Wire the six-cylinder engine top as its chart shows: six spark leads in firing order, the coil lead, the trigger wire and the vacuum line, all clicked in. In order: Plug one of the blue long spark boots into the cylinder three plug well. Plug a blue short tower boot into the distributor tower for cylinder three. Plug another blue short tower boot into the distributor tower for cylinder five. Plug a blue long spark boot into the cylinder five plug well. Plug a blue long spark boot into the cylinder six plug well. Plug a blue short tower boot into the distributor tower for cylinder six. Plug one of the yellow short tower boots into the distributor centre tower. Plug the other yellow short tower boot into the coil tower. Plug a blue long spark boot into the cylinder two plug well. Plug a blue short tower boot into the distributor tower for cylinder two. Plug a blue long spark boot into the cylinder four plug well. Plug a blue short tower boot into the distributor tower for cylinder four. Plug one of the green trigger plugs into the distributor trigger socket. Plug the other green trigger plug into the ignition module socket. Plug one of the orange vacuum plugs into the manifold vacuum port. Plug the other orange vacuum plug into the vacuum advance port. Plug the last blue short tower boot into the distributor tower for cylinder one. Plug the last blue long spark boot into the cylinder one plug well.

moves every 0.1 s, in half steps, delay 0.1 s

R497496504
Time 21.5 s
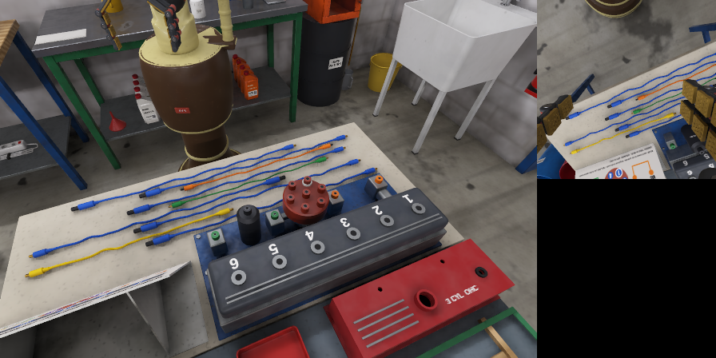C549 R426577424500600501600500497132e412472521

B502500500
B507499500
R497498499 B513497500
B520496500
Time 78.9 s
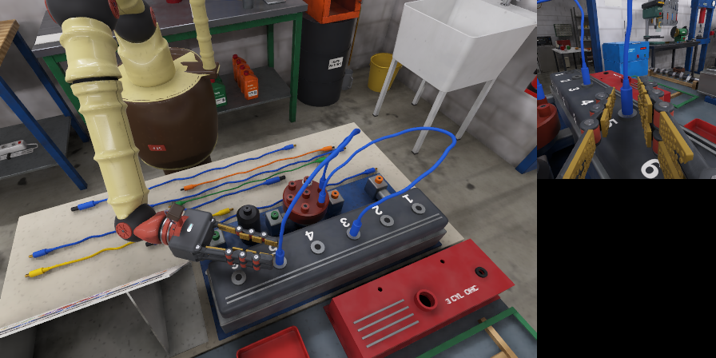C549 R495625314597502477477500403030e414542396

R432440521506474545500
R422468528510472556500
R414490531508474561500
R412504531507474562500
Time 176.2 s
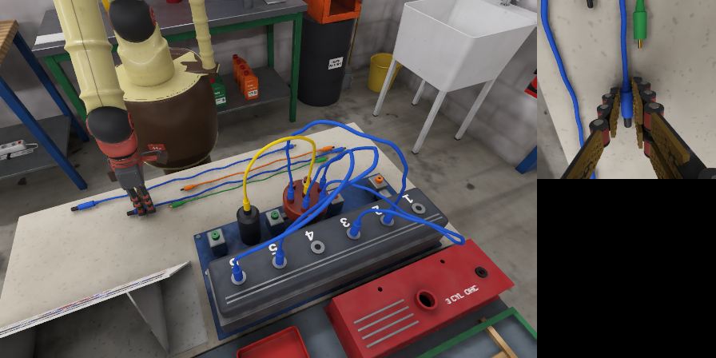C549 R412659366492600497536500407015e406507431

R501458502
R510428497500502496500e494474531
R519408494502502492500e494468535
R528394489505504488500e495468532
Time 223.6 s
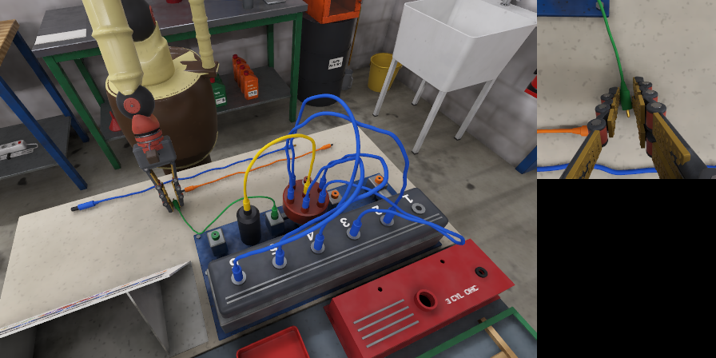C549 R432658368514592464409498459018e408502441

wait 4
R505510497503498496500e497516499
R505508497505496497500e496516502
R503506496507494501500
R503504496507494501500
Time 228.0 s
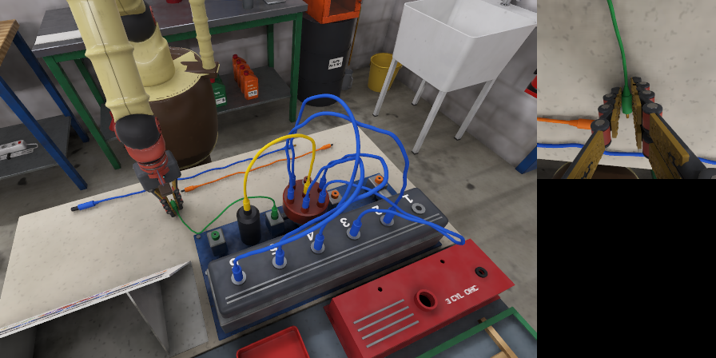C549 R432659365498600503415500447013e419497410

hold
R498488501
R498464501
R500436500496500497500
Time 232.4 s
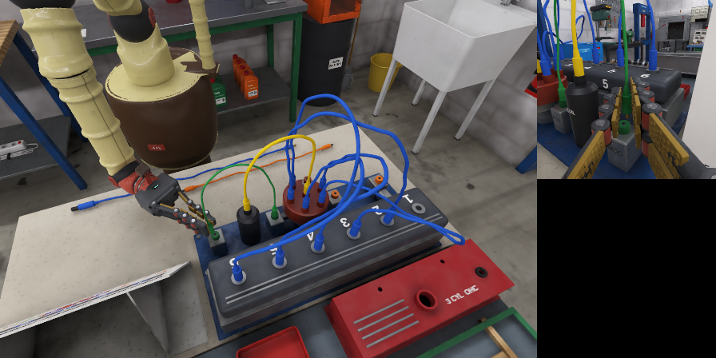C549 R463635336583500444444500417012e404531392

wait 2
R498496501
hold
R499498503
R499502503
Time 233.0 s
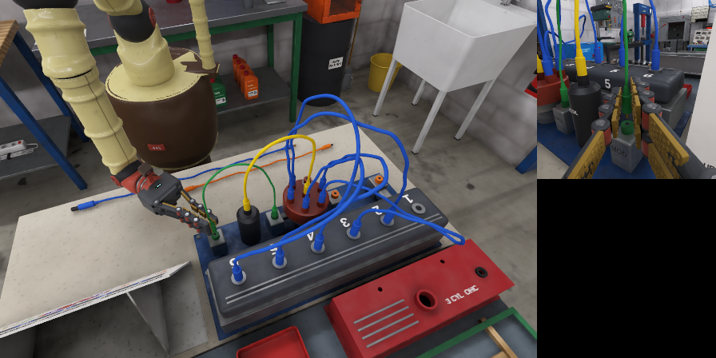C549 R464635337583500444444500417012e405531392

R499504503
R499506503
R499506503
R499506503
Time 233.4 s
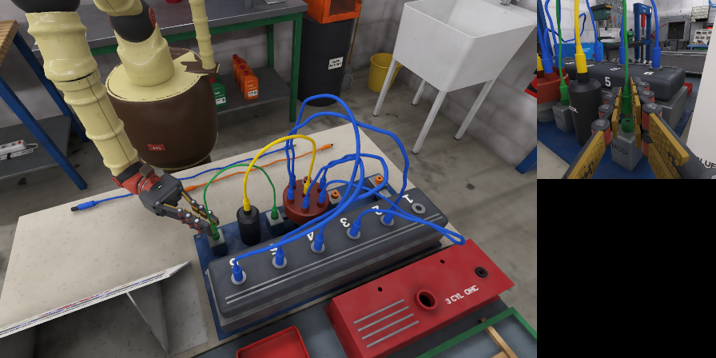C549 R464637337583500444444500417012e405533391

R496506502
hold
hold
R499498503
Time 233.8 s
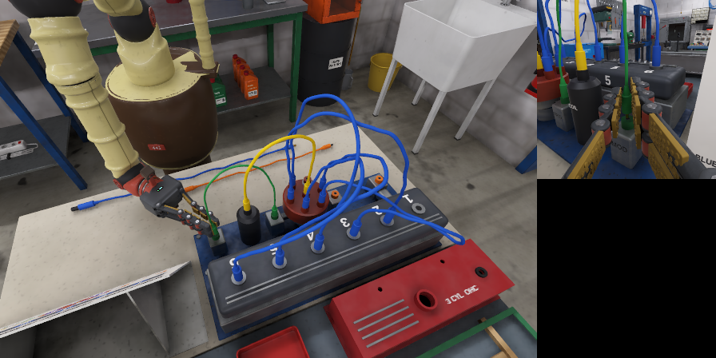C549 R464638337583499444444500417012e405534391

R497492504
hold
R496496502
R496502502
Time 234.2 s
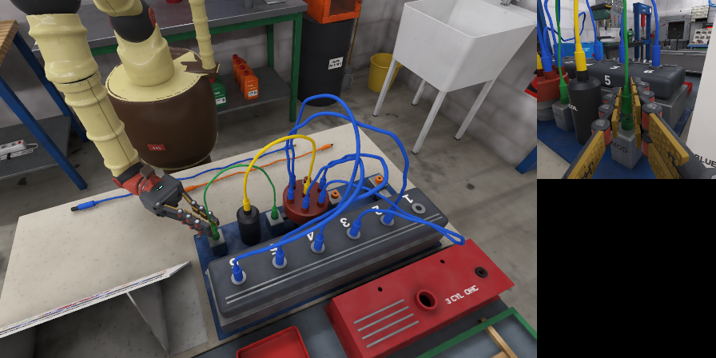C549 R464637337583500444444500417012e405533391

R496506502
hold
hold
hold
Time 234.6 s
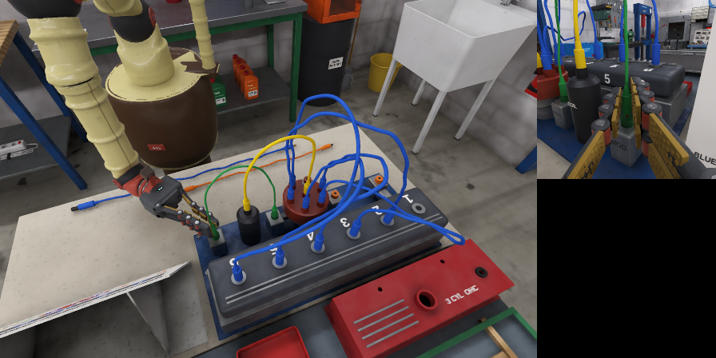C549 R464638337583500444444500417012e405534391

R499506503
R499514503
R499518503
R499518503
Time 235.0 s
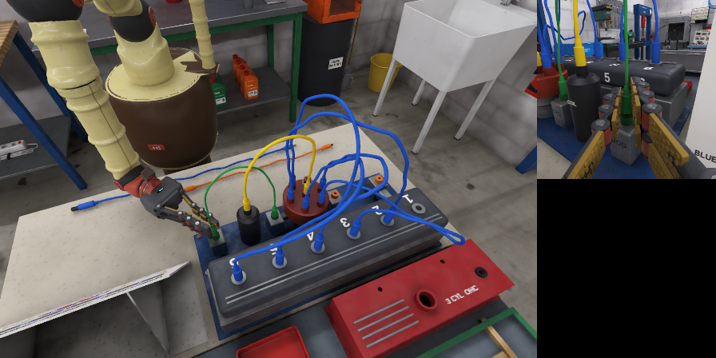C549 R464639337583499444444500417012e405536390

R499516503
R499510503
R499500503
R499492503
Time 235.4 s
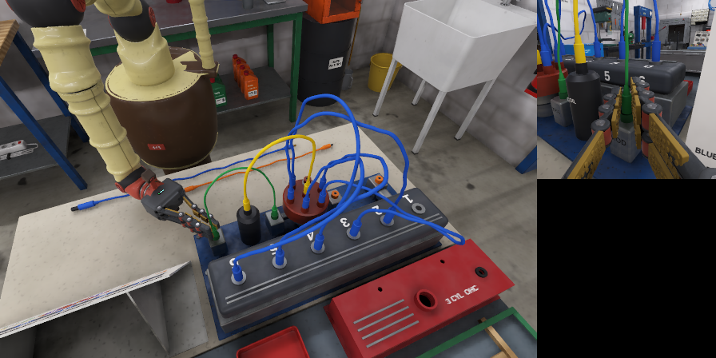C549 R464640337583498444444500417012e405538389

hold
R497492504
hold
hold
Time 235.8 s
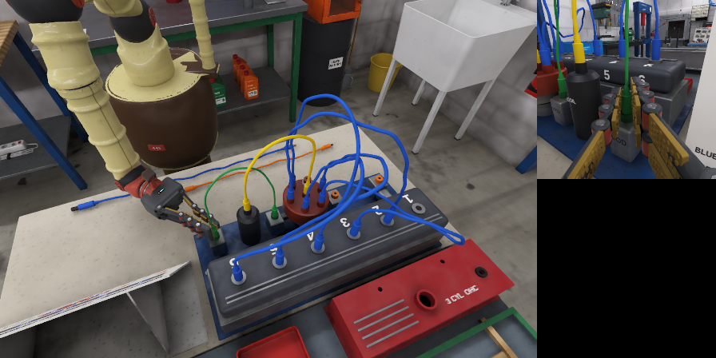C549 R464640337583500444444500417012e405536390

R497492504500500500518
hold
hold
hold
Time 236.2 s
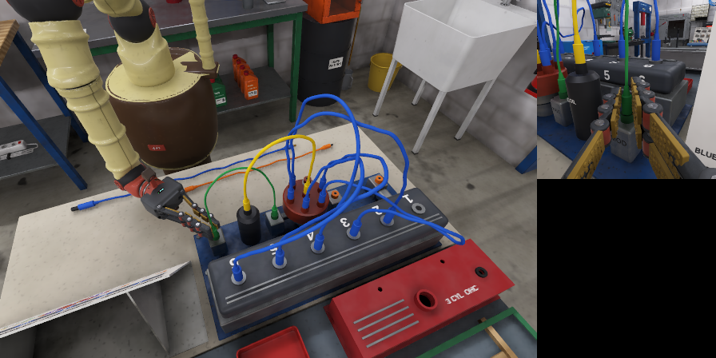C549 R464640337583501444444500417015e405535390

hold
hold
R489494508
R468490522500498500500
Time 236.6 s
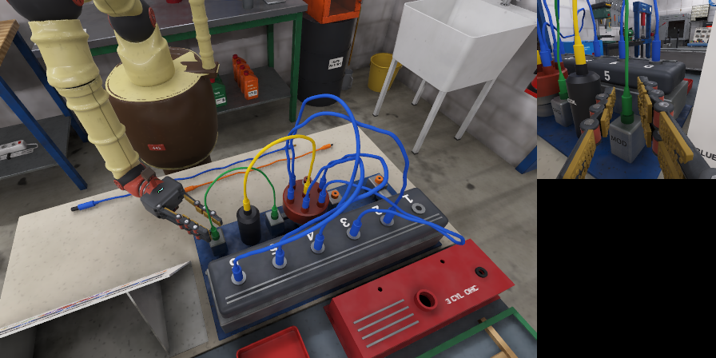C549 R464640337583501444444500417030e405535390

R454470532505490509500
R452442533513480520500
R470428532514466531500
R498444538516456539500
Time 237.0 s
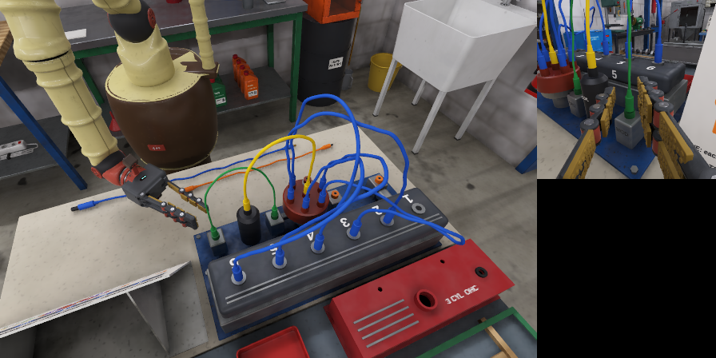C549 R456634342586508450450500414030e396524395

R523466538515450544500
R536478537510446544500
R542486536506446545500
R545488537503446544500
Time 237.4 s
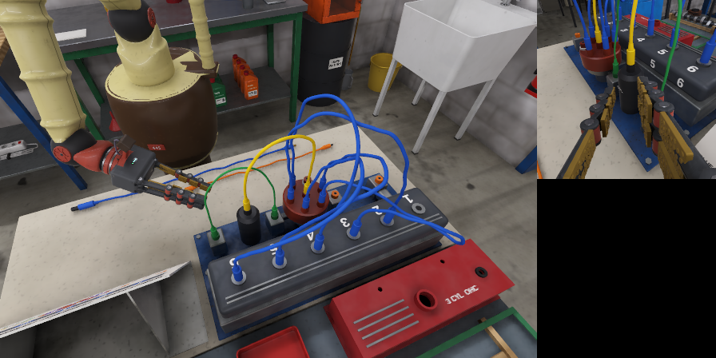C549 R461626351590541487486500401030e396505407

R546488539499446544500
R547488541494446544500
R547490541490446544500
R548490542484446543500
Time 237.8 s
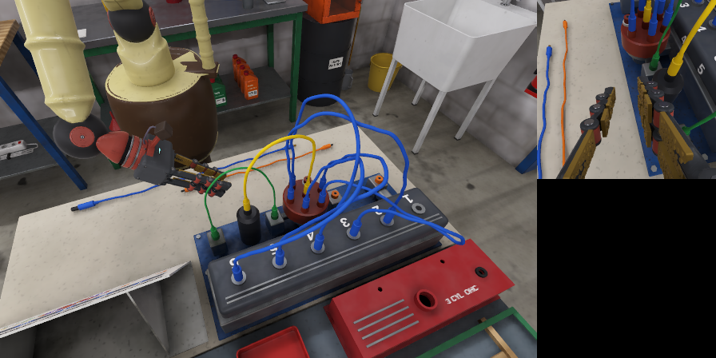C549 R470625359571568518525500403030e407497412

R551490543481446540500
R551490543477446537500
R550492546473446535500
R548492547471448531500
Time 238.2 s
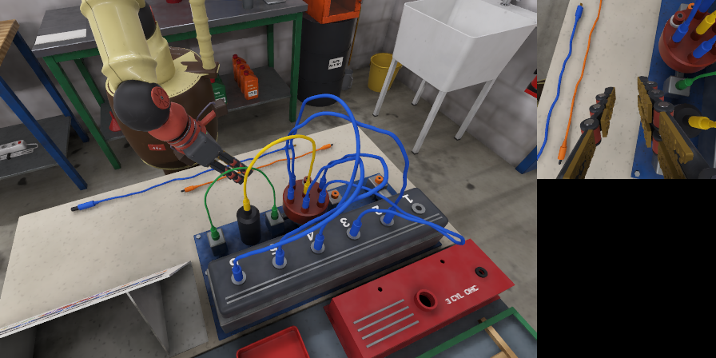C549 R480624366543586529556500417030e421493419

R545490546470450528500
R543492545469452523500
R537494539472458520500
R529494532478466514500
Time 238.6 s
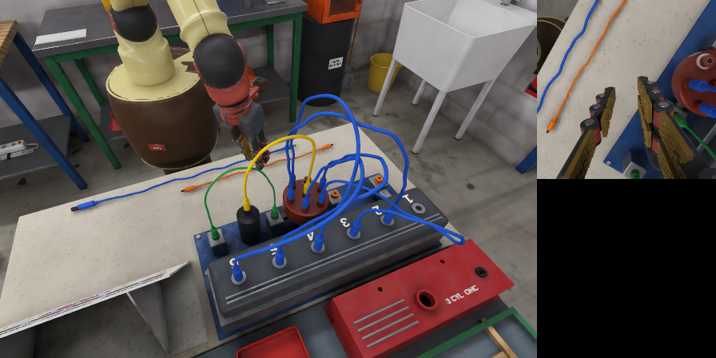C549 R490623375514597519583499444030e433490430

R518496520486478508500
R505496509492490502500
R499496503
hold
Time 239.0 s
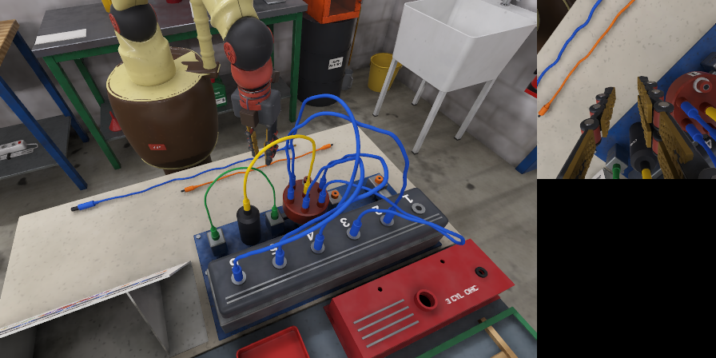C549 R495623379504600509592500460030e437488436

hold
hold
hold
B499502500
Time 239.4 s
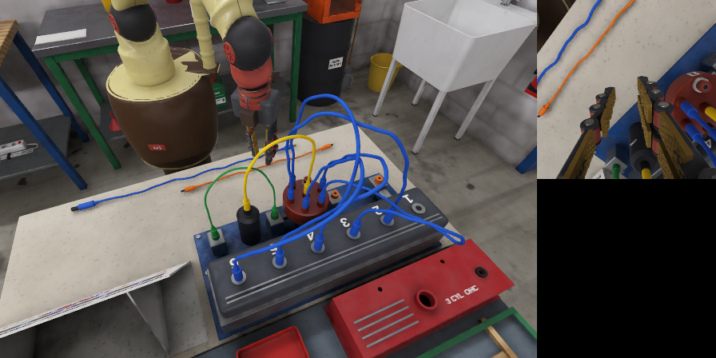C549 R495623379504600509592500460030e437488436

B498505500
B496509500
B494513500
B492517500
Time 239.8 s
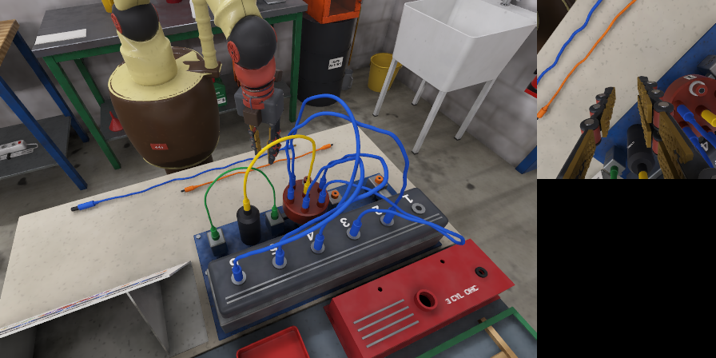C549 R497623380504599509591500460030e439488437

B490521499
B489525499
B487528500
B486531500
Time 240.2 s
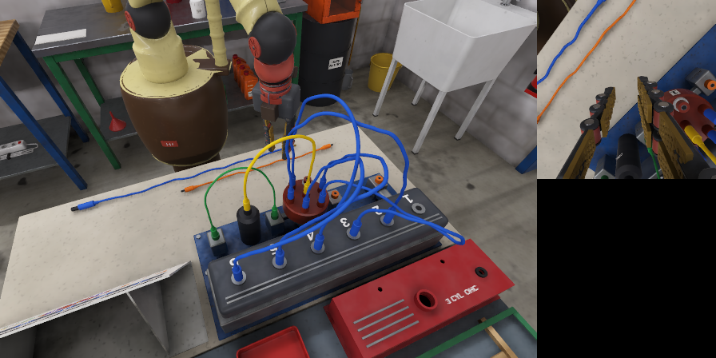C549 R507623384504599509591500460030e448488440

B484534500
B483537500
B482539500
B481542499
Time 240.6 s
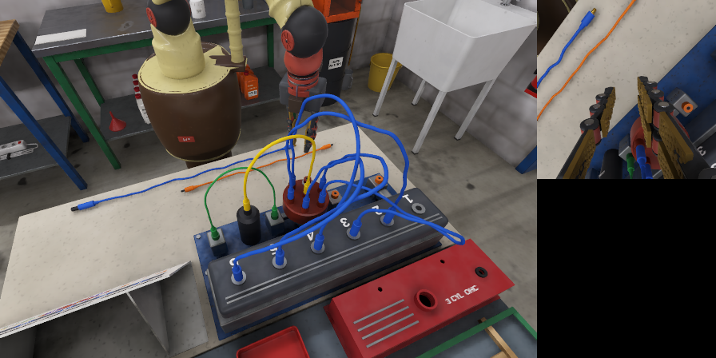C549 R522623390504599509591500459030e462488447

B480544499
B479545500
B479546500
B478548500
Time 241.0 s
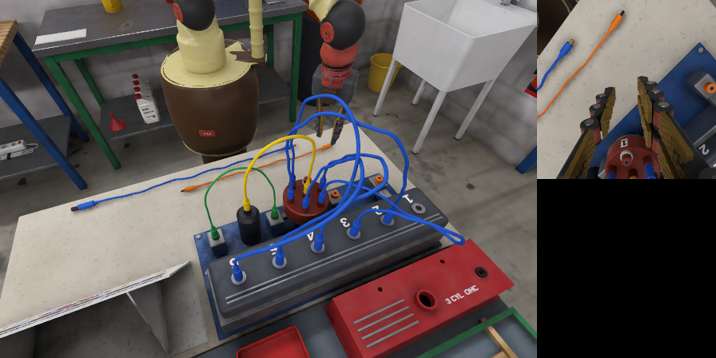C549 R541623398504599509591500459030e481488454

B478549500
B478549499
B478549499
B477548500
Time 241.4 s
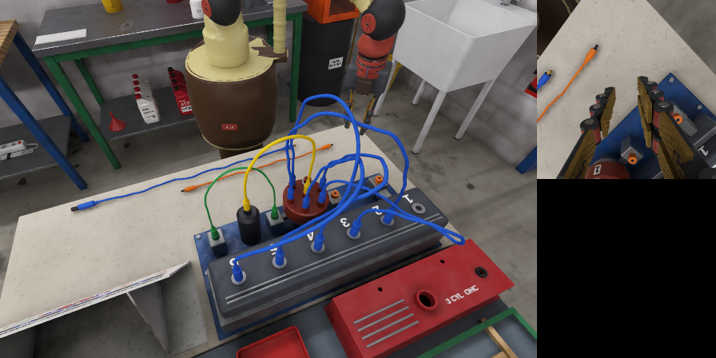C549 R561623407504599509591500459030e501488463

B478548500
B478547499
B479546499
B480544500
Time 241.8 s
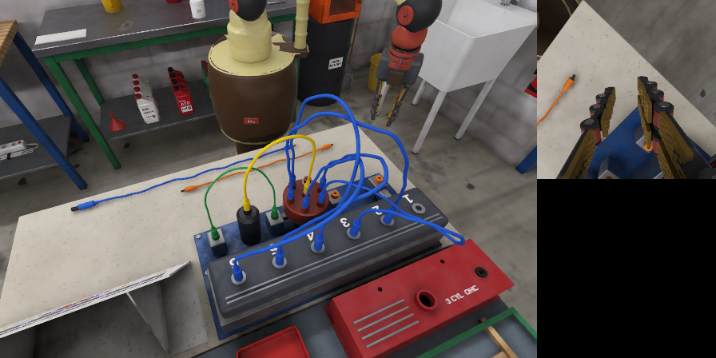C549 R582623415504599509591500459030e522488471

B481542500
B481540500
B482538500
B484536500
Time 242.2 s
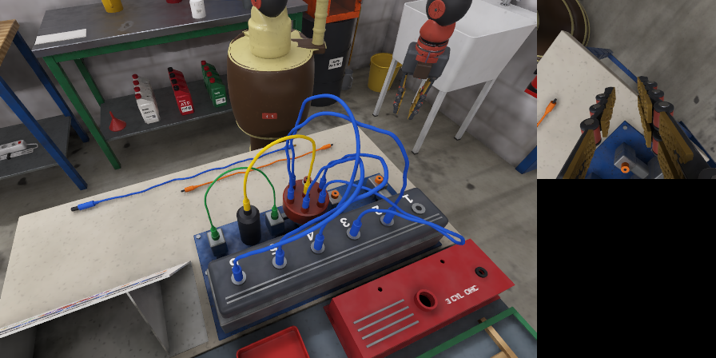C549 R599623422504599509591500459030e540488479

B486533499
B487529499
B488525500
B490522500
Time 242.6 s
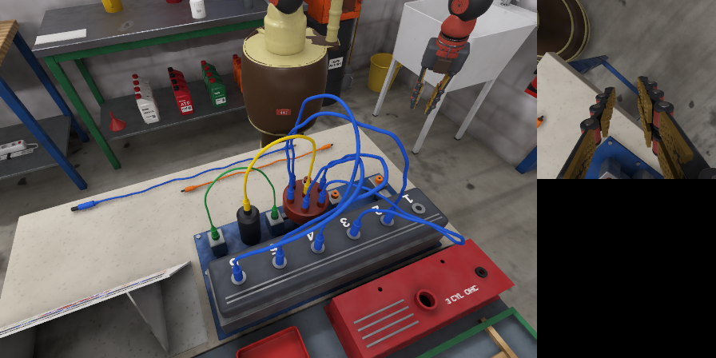C549 R613623428504599509591500459030e554488485

B491519500
B493515500
B495511500
B497507500
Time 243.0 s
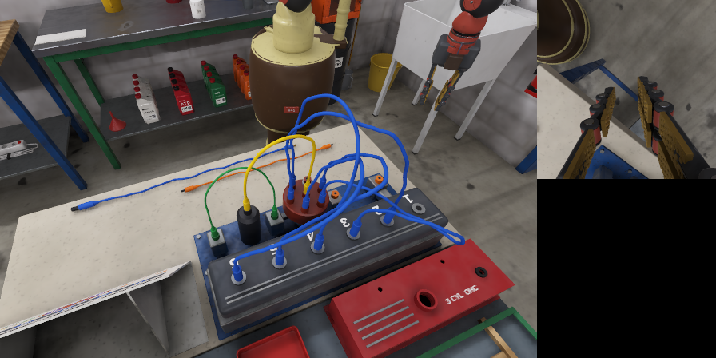C549 R620623431504600509591500459030e563488488

hold
hold
hold
R482498501498486501500
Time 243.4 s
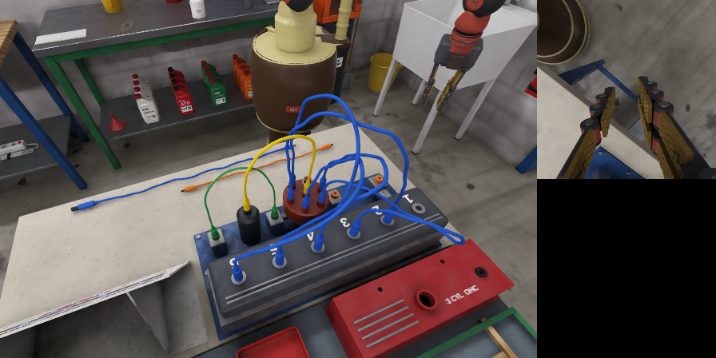C549 R622623431504599509591500459030e564488489

R465498498498468501500
R446500497498456501500
R436500496498448501500
R428500493496440500500
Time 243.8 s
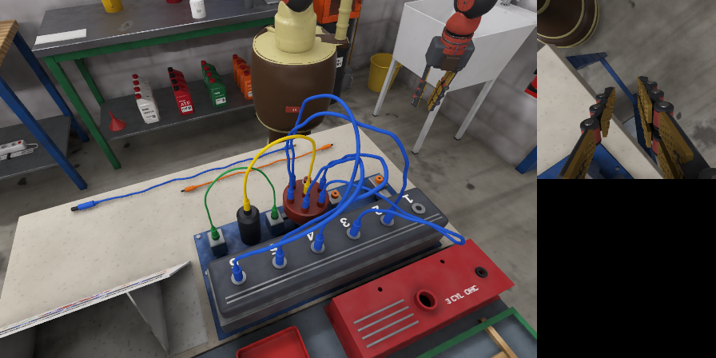C549 R613623431502600509598500482030e562487489

R425498493496436500500
R425500495496434502500
R426500497496434502500
R425502495497432499500
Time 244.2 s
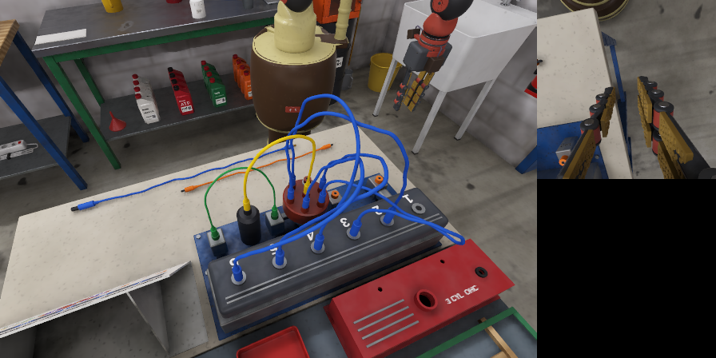C549 R600624429499600507597499523030e556485490

R426500494497432499500
R425502495496434502500
R425500495496434500500
R426500497497434499500
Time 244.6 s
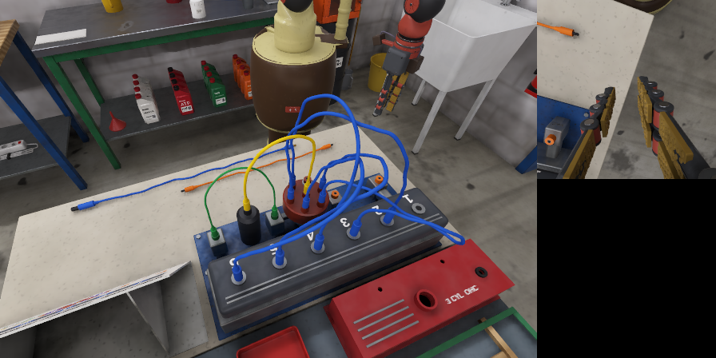C549 R584625428497600504575499566030e549482492

R425500495497434499500
R425502495498434501500
R425502495498432501500
R425502495497432499500
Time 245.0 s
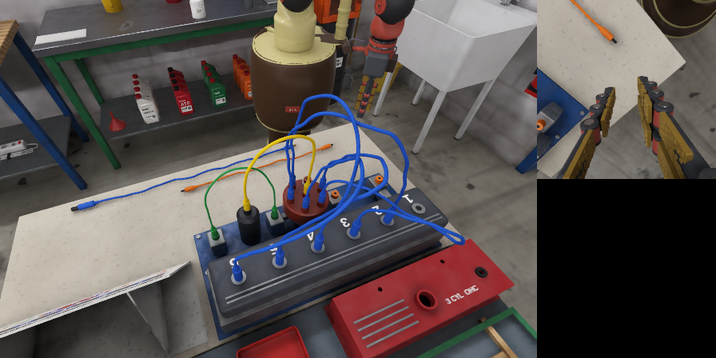C549 R567626427498600501529499596030e542480494

R424502494499434498500
R422508494499434498500
R424520494500436500500
R438548495500448500500
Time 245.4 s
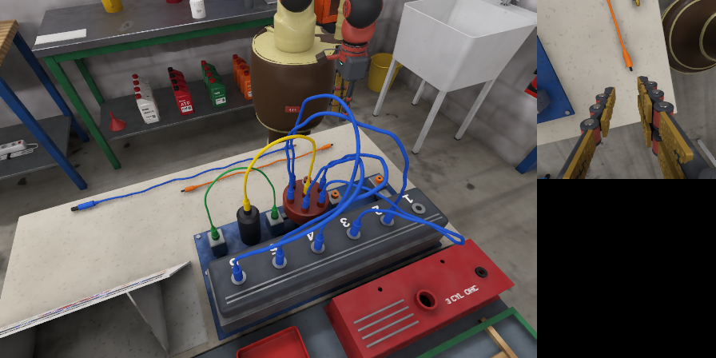C549 R551628425500600500480500598030e535480494

R457570496500462500500
R477574499498480501500
R491558500
R497530504
